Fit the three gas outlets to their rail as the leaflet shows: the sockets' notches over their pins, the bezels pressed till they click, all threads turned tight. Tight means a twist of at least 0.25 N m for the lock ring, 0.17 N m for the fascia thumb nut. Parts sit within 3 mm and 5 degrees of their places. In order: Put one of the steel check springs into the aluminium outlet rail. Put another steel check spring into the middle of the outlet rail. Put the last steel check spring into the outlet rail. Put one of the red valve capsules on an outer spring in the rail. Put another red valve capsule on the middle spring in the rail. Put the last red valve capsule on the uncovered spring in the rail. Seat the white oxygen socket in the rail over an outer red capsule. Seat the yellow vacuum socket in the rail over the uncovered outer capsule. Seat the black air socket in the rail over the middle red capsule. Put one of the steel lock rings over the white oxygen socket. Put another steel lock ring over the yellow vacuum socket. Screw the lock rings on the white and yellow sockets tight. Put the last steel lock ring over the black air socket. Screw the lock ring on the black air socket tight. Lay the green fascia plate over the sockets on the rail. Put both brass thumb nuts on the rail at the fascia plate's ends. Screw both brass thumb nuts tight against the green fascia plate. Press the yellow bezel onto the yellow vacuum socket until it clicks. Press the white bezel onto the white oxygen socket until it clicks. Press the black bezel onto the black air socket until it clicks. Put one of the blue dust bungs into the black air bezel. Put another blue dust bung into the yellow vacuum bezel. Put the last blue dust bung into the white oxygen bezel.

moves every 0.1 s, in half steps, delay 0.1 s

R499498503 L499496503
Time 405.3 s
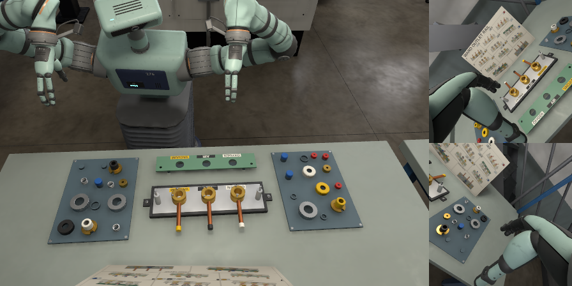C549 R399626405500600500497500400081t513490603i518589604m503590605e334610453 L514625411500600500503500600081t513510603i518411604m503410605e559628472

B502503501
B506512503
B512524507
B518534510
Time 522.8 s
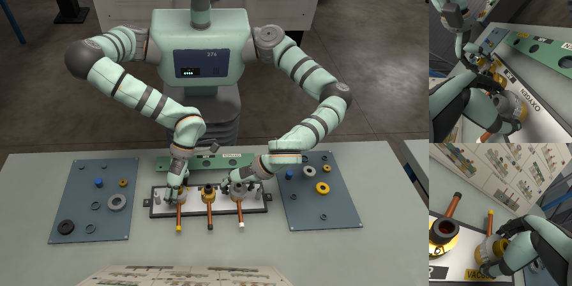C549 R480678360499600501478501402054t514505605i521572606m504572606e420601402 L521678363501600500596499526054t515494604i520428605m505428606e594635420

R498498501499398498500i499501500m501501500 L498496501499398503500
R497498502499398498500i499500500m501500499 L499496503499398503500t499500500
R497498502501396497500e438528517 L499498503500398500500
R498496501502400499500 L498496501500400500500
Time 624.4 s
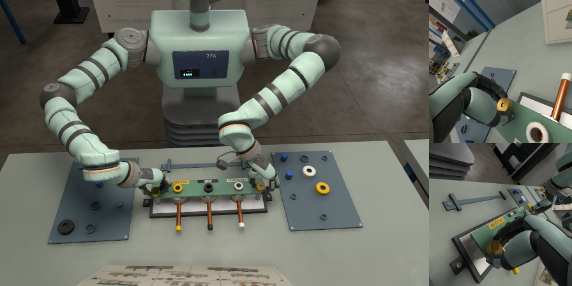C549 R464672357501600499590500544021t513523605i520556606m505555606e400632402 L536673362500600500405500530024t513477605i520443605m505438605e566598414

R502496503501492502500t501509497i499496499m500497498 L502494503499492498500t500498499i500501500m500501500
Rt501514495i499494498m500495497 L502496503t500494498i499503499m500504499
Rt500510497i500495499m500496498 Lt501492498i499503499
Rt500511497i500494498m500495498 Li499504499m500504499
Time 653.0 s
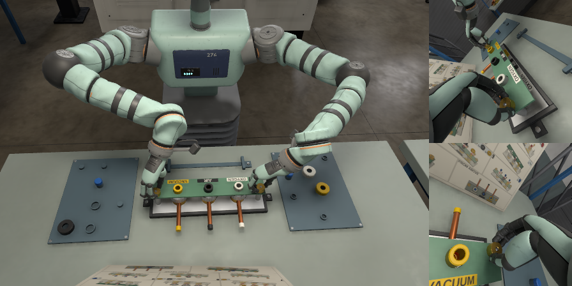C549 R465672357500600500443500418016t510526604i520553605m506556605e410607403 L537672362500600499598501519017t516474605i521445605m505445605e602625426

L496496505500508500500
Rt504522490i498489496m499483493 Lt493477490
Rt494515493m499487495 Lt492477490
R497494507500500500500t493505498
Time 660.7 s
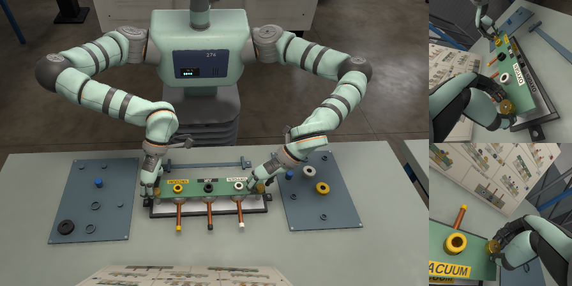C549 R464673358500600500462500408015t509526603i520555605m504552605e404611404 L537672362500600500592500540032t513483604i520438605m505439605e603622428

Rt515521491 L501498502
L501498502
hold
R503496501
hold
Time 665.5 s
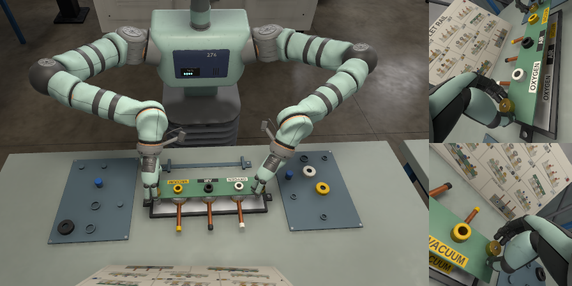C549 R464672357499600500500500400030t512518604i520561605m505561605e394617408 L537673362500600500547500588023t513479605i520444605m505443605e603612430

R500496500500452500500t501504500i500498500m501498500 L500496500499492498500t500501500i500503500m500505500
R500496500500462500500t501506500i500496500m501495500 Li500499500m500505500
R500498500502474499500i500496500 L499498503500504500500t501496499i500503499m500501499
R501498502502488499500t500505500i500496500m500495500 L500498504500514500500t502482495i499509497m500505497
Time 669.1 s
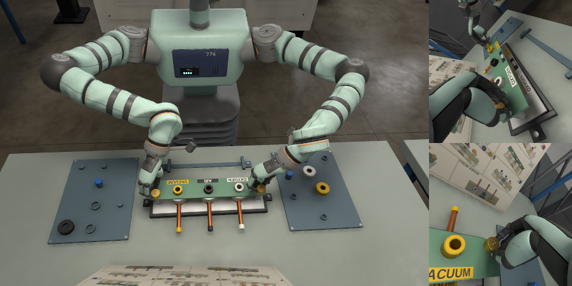C549 R463672357500600500450500414005t511531602i518558606m504540598e407611403 L536672363499600500596501528007t513472603i518459602m503445605e602624426

R503500498500500500500i498476490 L502500499
R506500499t503523488i494480493m500498499 Lt494475488i499504498m497514494
L503502493t508473487m498515493
hold
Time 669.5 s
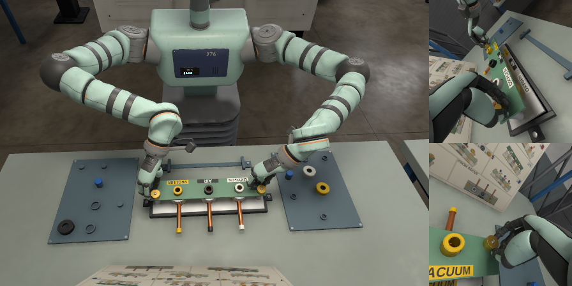C549 R463672357499600500449500414004t512533601i522559606m504540599e407610403 L536672364499600500596501527003t508470602i518462601m507446605e602624426

Rt506523488i496476492m500495498 Lt508473487i500503499m497518492
Lt505473486i500505498m498519491
Li499507497m499518492
R507500500
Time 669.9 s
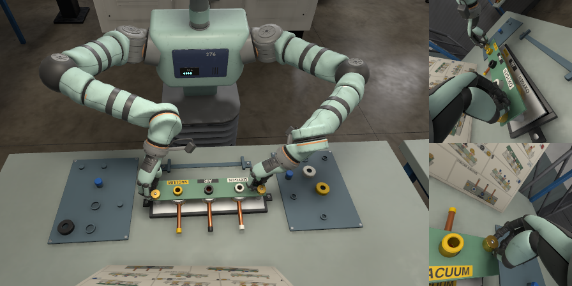C549 R463672357500600500449500414001t511535601i522558606m504540600e407610403 L535672364499600500596501527000t513461601i520459602m502450604e602624426

Rt504515493i496485496m500497499 Lt503486491i497508496
Rt502504498i499498500m499500500 Lt501502499i500499500m500506497
Rt501499499i500502500m500502500 Lt499521505i502486503m500494500
Rt501498499i501503500m500503500 Lt498531506i502481504m500488501
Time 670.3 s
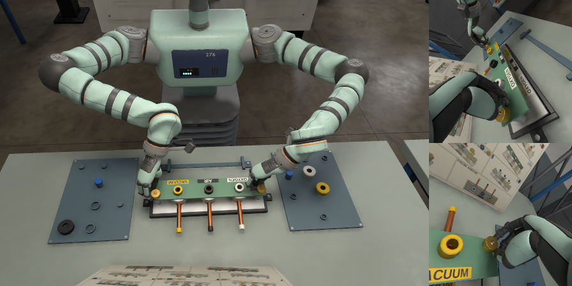C549 R463672357500600500449500414004t510532602i522558606m504540600e407610403 L535672363499600500596501527000t514453596i520456603m505450604e602624426

Rm500504500 Lt497535507m500487501
Rt502499500i500503500m500504501 Lt497540508i502484503m500491501
Rt506497501i500506500m500512503 Lt496535506i500493501
Rt508491502i499506500m501518504 Lt498528503i499497500
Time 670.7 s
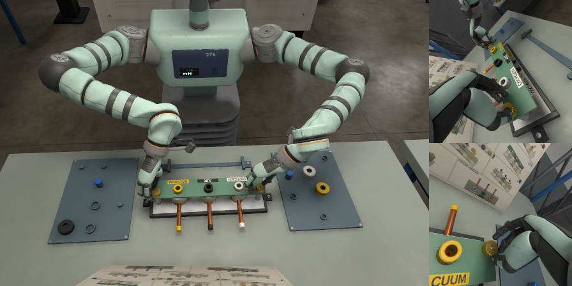C549 R463672357499600500449500414013t506527602i522560606m504544601e407610403 L536671363499600500596501527031t513481602i522438607m506438605e602623426

Rt509489502i498502499m501522504 Lt500503501
Rt509491502i498498500m501512503 Lt500491500i499501499
Rt507494501m501503501 Lt501487500
Rt501499501i499498500 Lt501490501i499501499
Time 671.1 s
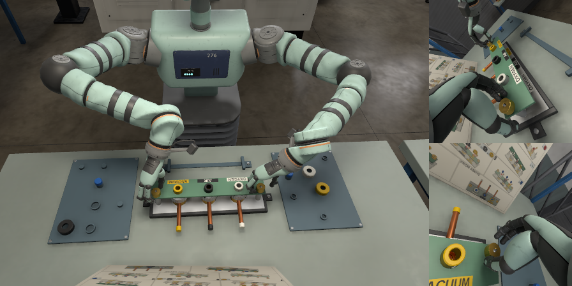C549 R464672356499600500449500414035t515516604i521563606m505564605e407610403 L537673362499600500596501528040t512490604i521438606m506438605e602624426

Rt497502500m500498500
hold
hold
hold
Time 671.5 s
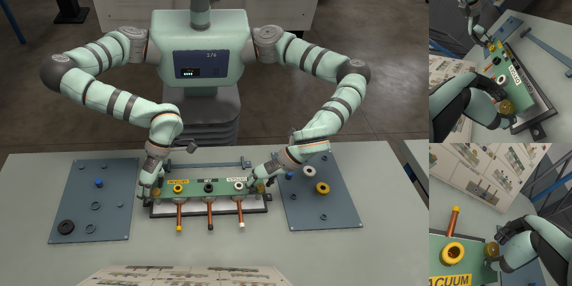C549 R464672357499600500449500414033t513516604i520562605m505562605e407610403 L537672363499600500596501528033t513483605i520439606m506438605e602623426

hold
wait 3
L497496502
hold
hold
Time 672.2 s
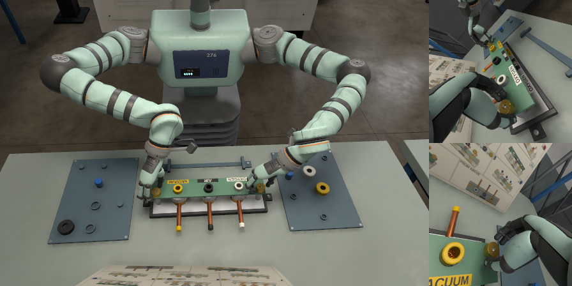C549 R464672357499600500450500414033t513516604i520562605m505562605e407610403 L536672363499600500596501528033t513483605i520439606m506438605e602623426

R502486503500498500500 L498486501
R502472503500494500500t500497500i500503500m500503500 L500472500500498500500t500503500i500497500m500498501
R490454499500490500500t500492500i500509500m500509500 L511454503500496500500t500508500i500492500m500492501
R473444493500484500500t500490500i500511500m500510500 L527442507499494498500t500511500i500489500m500490500
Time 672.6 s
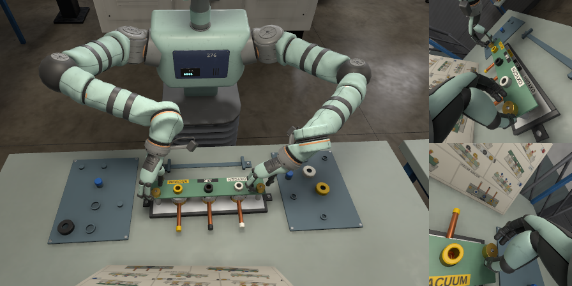C549 R464668357499600500452500412035t513515604i520563605m505563605e405608404 L537669362499600500596501529035t513484605i520437606m506437605e602621427

R444460485500478500500i500508500m500508500 L555460514499492498500
R418484477500474500500 L581486519500488500500
R406500473500472500500 L593500519500488500500
R402504470500472500500 L596506519500488500500e534496549
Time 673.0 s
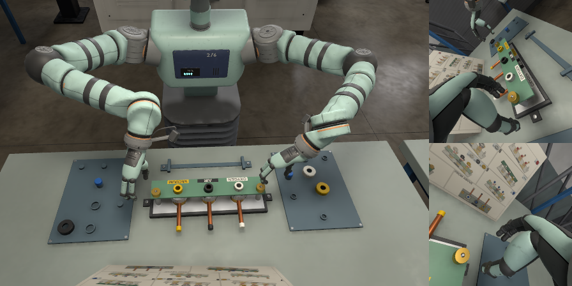C549 R453662353499600500466500406052t513507604i520572606m505572605e394609409 L548662365500600499594501535053t513493605i520428606m506428605e608619434

R402504470500472500500 L596506519502488499500
R405504474499472498500 L596506519502490499500
R405506474499474498500 L596508519500490500500
R405504471500474500500 L592510517500488500500
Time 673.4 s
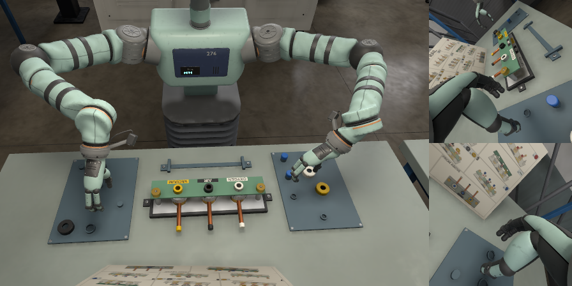C549 R429664346500600501489501401053t513506604i520572606m505572605e377615422 L572664369499600500590501543054t513494605i520427606m506428605e617618448

R405506471500472500500 L572532515502488499500
R409510473498472501500 L548550510502490499500
R427530479498474501500 L523544507499494498500
R450548486498476501500 L507530503499496498500
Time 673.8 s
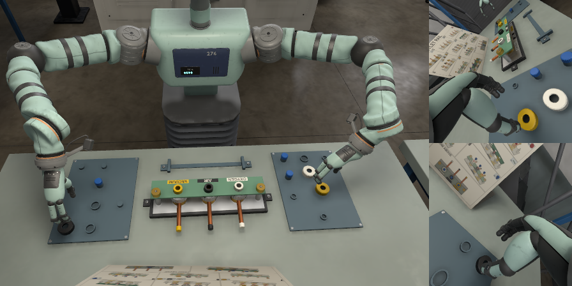C549 R409666339500600501509501400053t513506604i520572606m505572605e372619428 L586673372499600500586501551054t513494605i520427606m506428605e619621453

R475544494498482501500 L498514501
R493530500500490500500
R499514503500496500500 L499496503
hold
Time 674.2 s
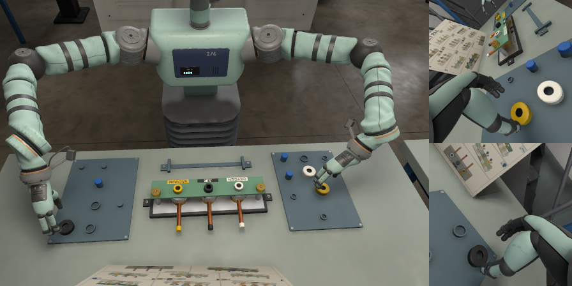C549 R405675337500600501521501402053t513506604i520572606m505572605e371623428 L586676372500600500586500552054t513494605i520427606m506428605e619622453

hold
hold
hold
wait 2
R502498503
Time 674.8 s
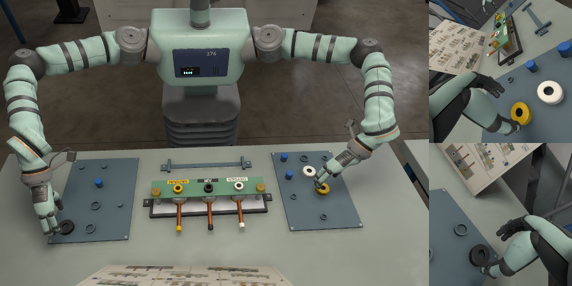C549 R405676337500600500521500402053t513506604i520572606m505573605e371623428 L586676372500600500586500552054t513494605i520427606m506428605e619622453

hold
hold
hold
L501508502
L502522503
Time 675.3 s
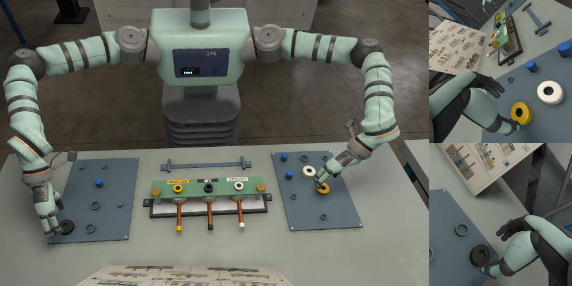C549 R405676337500600500521500402053t513506604i520572606m505573605e371623428 L586676372500600500586500552054t513494605i520427606m506428605e619622453

L502536503e499508494
L502546503
L499538503
L499524503
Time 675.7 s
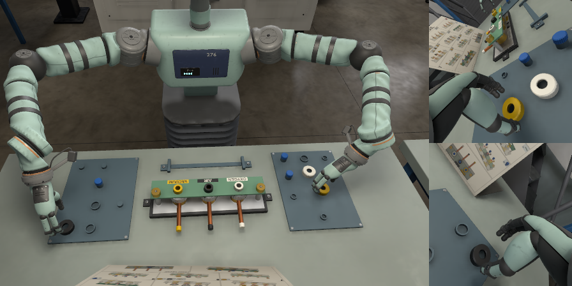C549 R405676337500600500521500402053t513506604i520572606m505572605e371623428 L587684372500600500586500552055t513494605i520427606m506428605e619624452

hold
R499496503 L499500503
hold
Lt500497500i500504500m500505500
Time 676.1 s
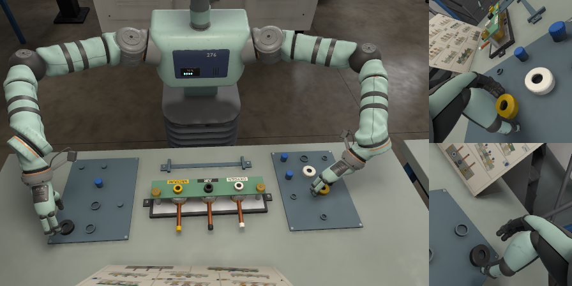C549 R405675337500600500521500402053t513506604i520572606m505573605e371623428 L587687372500600500586500552055t513494605i520427606m506428605e619625452

hold
Lt500497500i500504500m500505500
Lt500497500i500505500m500505500
Lt500497500i500505500m500505500
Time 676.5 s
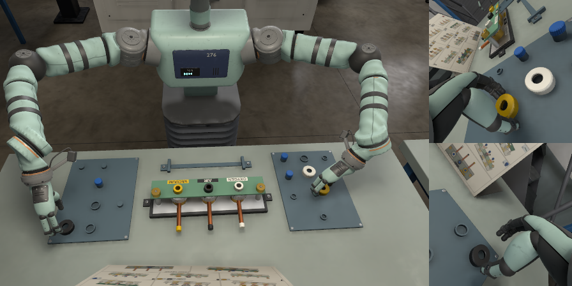C549 R405676337500600500521500402053t513506604i520572606m505573605e371623428 L587687372500600500586500552047t513491605i520432606m506433605e619625452

Lt500496500i500505500m500505500
Lt500496500i500505500m500505500
Lt500496500i500506500m500505500
Lt500495500i500506500m500505500
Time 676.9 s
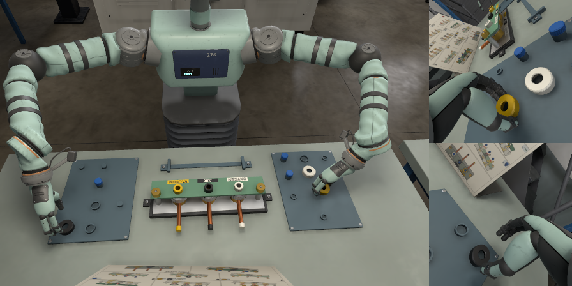C549 R405676337500600500521500402053t513506604i520572606m505573605e371623428 L587687372500600500586500552037t513488605i520438606m506439605e619625452

Lt500500499i500506500m500499500
Lt500494499i500503499m500502499
Lt501481496i499508498m500508497
Lt503470492i498512496m499513495
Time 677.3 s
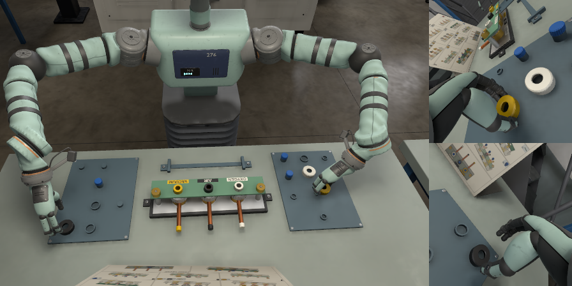C549 R405676337500600500521500402053t513506604i520572606m505573605e371623428 L587687372500600500586500552035t512487604i520440605m506440605e619625452

Lt503469491i498514496m499514495
Lt503469491i498516495m499515495
hold
hold
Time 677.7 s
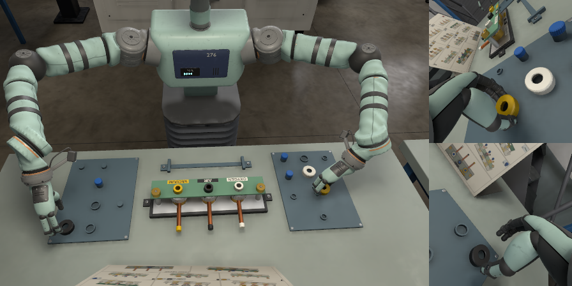C549 R405676337500600500521500402053t513506604i520572606m505573605e371623428 L587687372500600500586500552033t513486604i520441605m505441605e619625452

hold
L499482503
L499462503
L497434502
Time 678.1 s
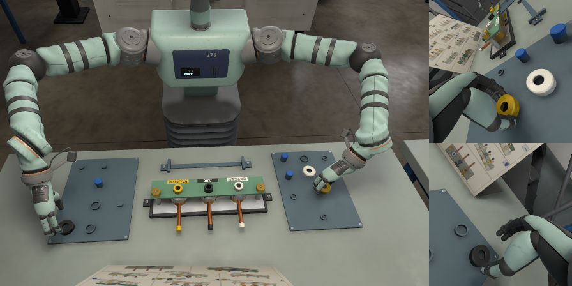C549 R405676337500600500521500402053t513506604i520572606m505573605e371623428 L587684372500600500586500552033t513486604i520441605m505441605e619624452

L489412502
L461416498
L429434494
L406462491
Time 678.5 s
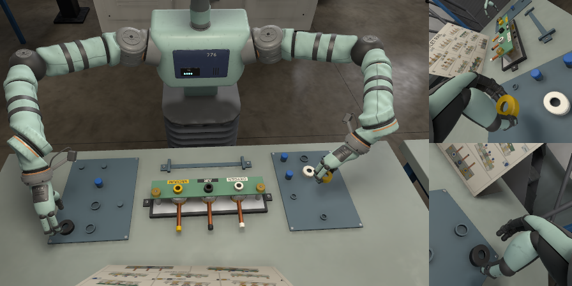C549 R405675337500600500521500402053t513506604i520572606m505573605e371623428 L578667371500600500586500552033t513486604i520441605m505441605e618619451

L394486491e478492455
L392496491
L390496492
L390498492501502502500
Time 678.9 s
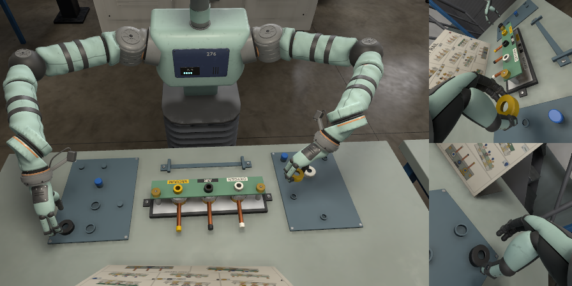C549 R405676337500600500521500402053t513506604i520572606m505573605e371623428 L558666369500600500586500552033t513486604i520441605m505441605e614617444

L392498491
L392498491e448492438
L390496492
L392496491
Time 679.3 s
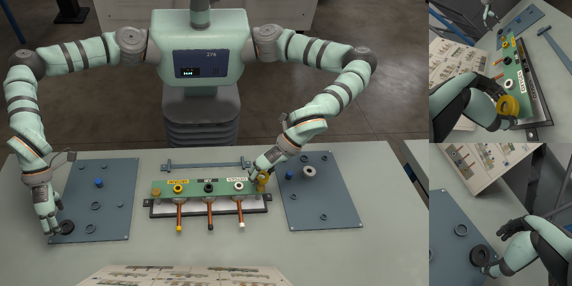C549 R405676337500600500521500402053t513506604i520572606m505573605e371623428 L534666366500600501586499551033t513486604i520441605m505441605e605617431

L392494491
L393496492
L393498492
L392498491
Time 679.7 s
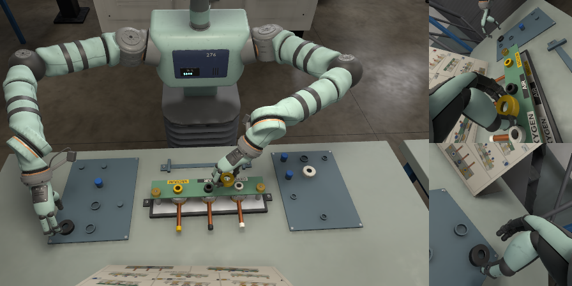C549 R405676337500600500521500402053t513506604i520572606m505573605e371623428 L506666363500600501586499551033t513486604i520441605m505441605e586615416

L392498491e410496459
L397498492e409496466
L407498493e416504474
L434504495e438510482
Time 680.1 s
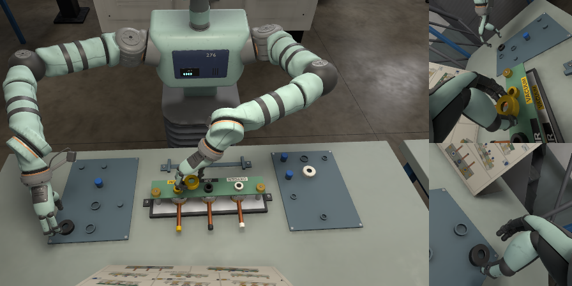C549 R404676337500600500521500402053t513506604i520572606m505572605e371623428 L483666361500600501586499551033t513486604i520441605m505441605e567614408

L466510497
L487506498498502501500
hold
L502496503498500501500
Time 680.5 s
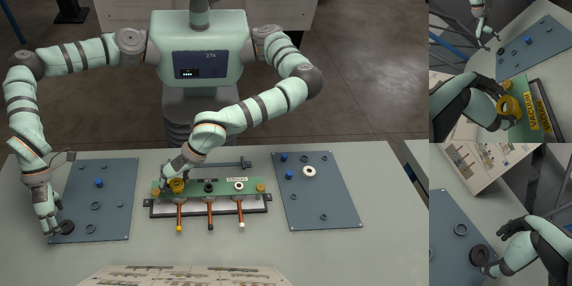C549 R405676337500600500521500402053t513506604i520572606m505573605e371623428 L478668360500600501587499550033t513486604i520441605m505441605e562615407

hold
hold
hold
hold
L504498502
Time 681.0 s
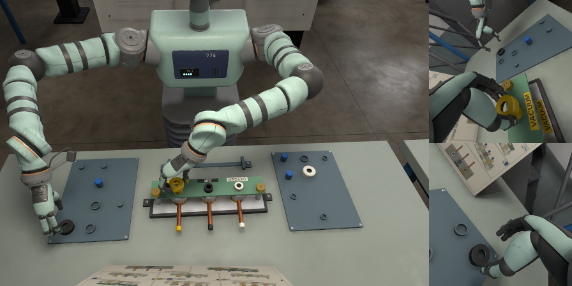C549 R404676337500600500521500402053t513506604i520572606m505573605e371623428 L478668360500600500586500550033t513486604i520441605m505441605e562615407

L505498501
hold
hold
hold
L502502503
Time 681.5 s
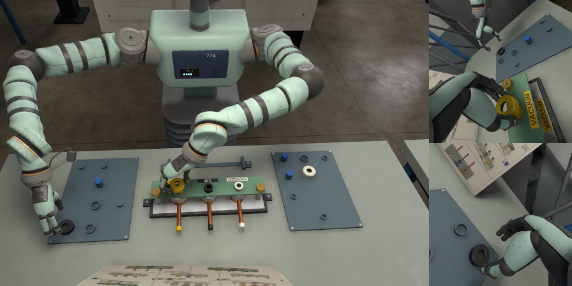C549 R405676337500600500521500402053t513506604i520572606m505573605e371623428 L479668360500600500586500550033t513486604i520441605m505441605e563615407

L505506504
L504512502
L502518503
L502518503
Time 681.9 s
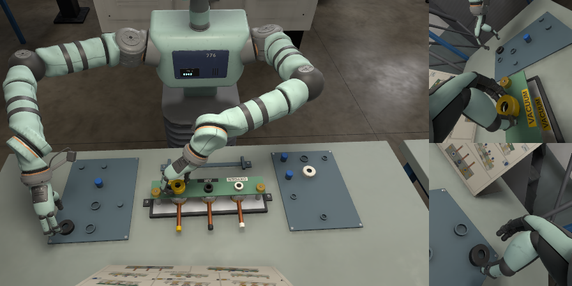C549 R405676337500600500521500402053t513506604i520572606m505573605e371623428 L479670360500600500586500550033t513486604i520441605m505441605e563617407

L502516503
L502514503
L502516503
L501522502
